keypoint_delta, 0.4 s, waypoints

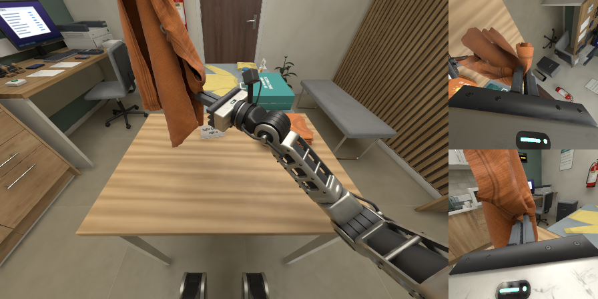R -64 182 379, -80 -7 60, 60 -11 79, 3. L -159 -77 356, -39 80 45, -54 -60 60, 5. Base. Head 0 46. Camera 452, 0 72 70, 100 0 0

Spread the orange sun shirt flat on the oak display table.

R542445491513558515508555507 L493504493514496516505491520 E500499
